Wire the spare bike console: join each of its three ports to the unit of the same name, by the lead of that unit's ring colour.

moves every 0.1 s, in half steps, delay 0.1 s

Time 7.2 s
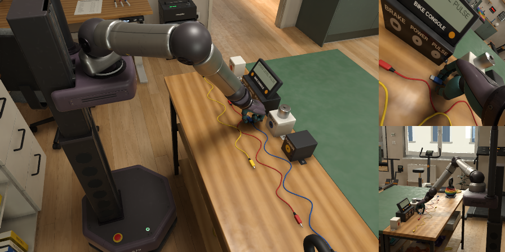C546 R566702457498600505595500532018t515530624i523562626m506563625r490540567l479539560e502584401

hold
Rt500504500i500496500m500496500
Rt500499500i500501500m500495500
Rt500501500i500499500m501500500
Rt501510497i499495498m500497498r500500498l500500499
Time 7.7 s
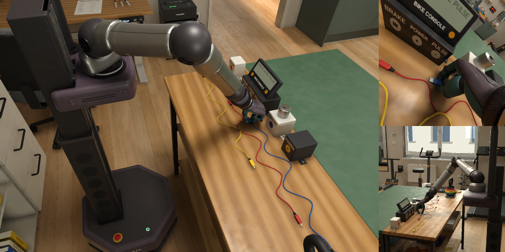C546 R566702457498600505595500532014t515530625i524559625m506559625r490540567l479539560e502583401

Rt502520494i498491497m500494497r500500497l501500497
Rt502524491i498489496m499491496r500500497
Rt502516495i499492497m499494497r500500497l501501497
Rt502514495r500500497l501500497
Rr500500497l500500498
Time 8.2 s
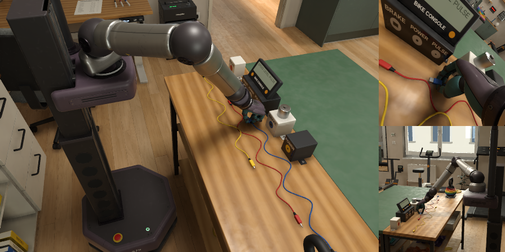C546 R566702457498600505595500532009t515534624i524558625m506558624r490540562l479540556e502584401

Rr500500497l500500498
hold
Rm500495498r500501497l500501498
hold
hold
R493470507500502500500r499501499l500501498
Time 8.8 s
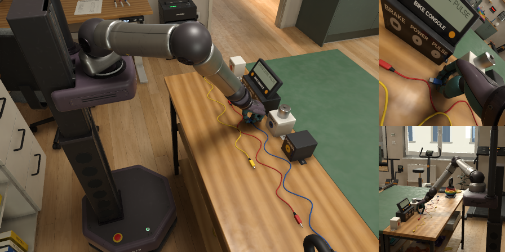C546 R566702457498600505595500532009t515534624i524558625m506558624r491541558l479540553e502584401

R488444516500506500500e491450511
R480432525500526500500
R473440532500548500500t503514496i498491497r500501499
R464452546500564500500
R459460554500572500500t503516494i498490496m500494497r500501499
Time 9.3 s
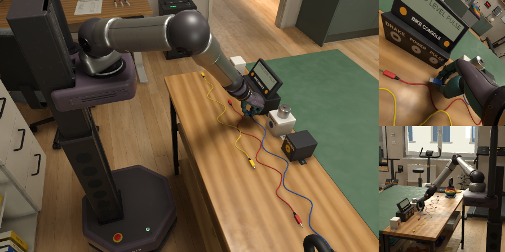C546 R563693461499600505599500516009t515534624i524558625m506558624r490542556l478541551e500576403

R454470561500572500500t503519494i497489496m500493497r500501499e530504550
R452478562500574500500t503521492i497488495m500492496e537514561
R452486562499574502500e542522569
R453492560499574502500
R453496560499574502500
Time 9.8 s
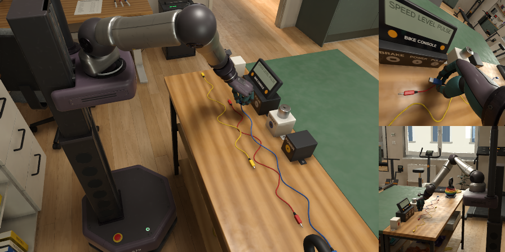C546 R554687473502600505594500466009t515534624i524558625m506558624r490543556l478541551e507579414

R452500562500574500500
R453502560500574500500
R455506557500574500500e533550587
R453514560499574502500
R449520562499572502500t504517494i498489496m499493497
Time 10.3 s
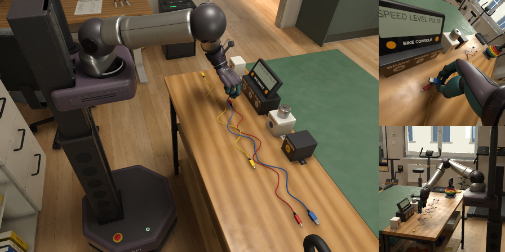C546 R545688485504600504564501423009t515534624i524558625m506558624r490543556l478541551e515587432

R449524562499570502500t503513496i498490497m500495498
R455526557500564500500m500495498
R464524546500554500500
R473520532500542500500
R483512520
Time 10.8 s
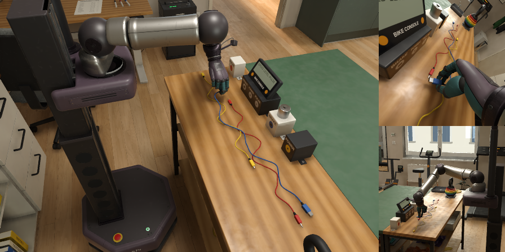C546 R536693497505600501521500402009t515534624i524558626m506558624r490543556l478541551e517597447

R490504508500512500500
hold
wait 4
R499500497
hold
hold
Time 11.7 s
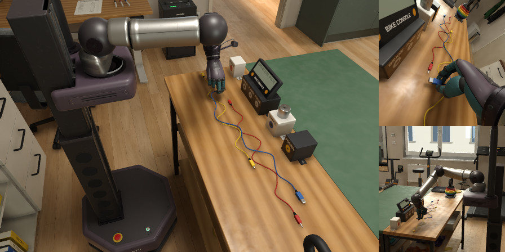C546 R535694498505600501516500401009t515534624i524558626m506558624r490543556l478541551e517599449

R521498501498508499500
R542498505494514498500
R566498511492520497500e499526542
R579500517492520497500
R579500517
R572498517
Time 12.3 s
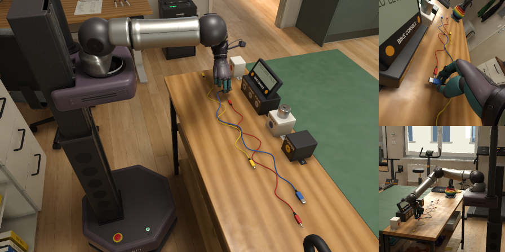C546 R546694500506600496506496400009t515534624i524558626m506558624r490543556l478541551e517603456

R556498512
R544498509
R531498508
R523498505
R517498503
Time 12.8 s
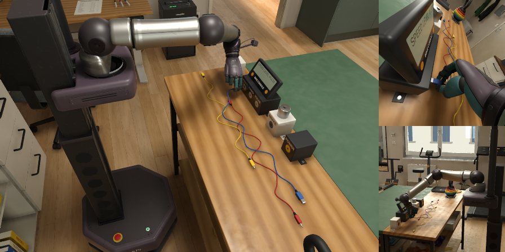C546 R556694503506600496504496400009t515534624i524558626m506558624r490543556l478541551e516605461

R513498501
R509498501
Rt505516495i498489496m499494498
Rt505518494i498488495m499493497
Rt506520492i497487494m500492496
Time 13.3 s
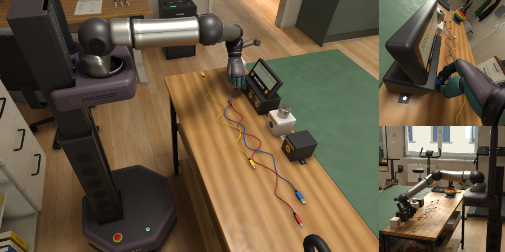C546 R558694504506600496504496400009t514534624i524558626m506559625r490543556l478541551e516605462

hold
hold
Rt506520493
R503498499498502499500t507531486i497481492m499487494r500500501
R505496503497504498500t509541477i496475488m499481490
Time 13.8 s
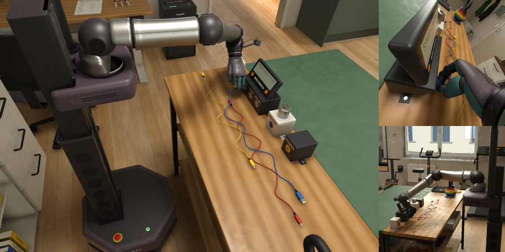C546 R558694504506600496504495400009t514534624i522558625m506558624r490543556l478541551e516605463

R508496505t509542476
R512494507497506498500t508543475i497476489m500480489r500500499
R516494508495506497500
R521496508495506497500t508543475i496475488m501480489
R524496510496506495500i496473488m500478488
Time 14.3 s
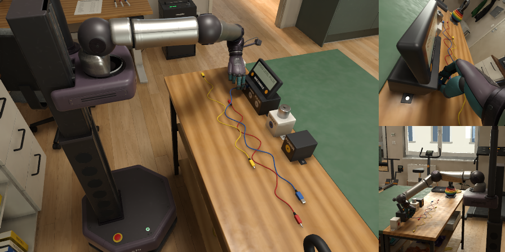C546 R559694505506599492500492400007t514536623i523559626m505558625r490543556l478541551e515607467

R527496510t508543474i496473487
R522496509499504494500
R521496508
R519496507500500496500i496472486m501475486
hold
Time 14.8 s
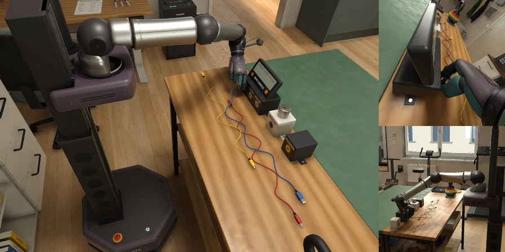C546 R560693505506599489497489401007t511538623i523560626m504560625r490543556l478541551e514609471

hold
hold
hold
R504498500
R493500493t510541476i495472486m501474486
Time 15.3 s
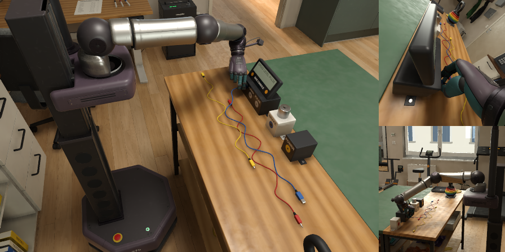C546 R561693505506599489498489401007t511538623i523559626m504560625r490543556l478541551e514609471

R493500493t508530485i497480491m501481490r500499502l500499501
Rt505508497i499497497m501496497r500498506l501499505
Rt503491501i500508499m501508500l501497506
Rt503488501i500510499m501509500l500499506
Rt503487501i500509500m501509501r500500502
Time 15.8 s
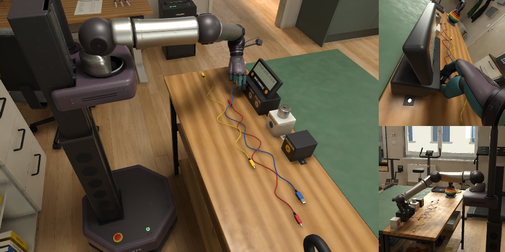C546 R560694505508599490498490401020t515530624i524565625m506565625r490541562l479539557e515608469

Rt501493501i500504501m500504501r500500502l500500503
Rt500499500m500501500r500500502
Ri500499500m500499500r500500502
Rr500500502
hold
Rr500500501
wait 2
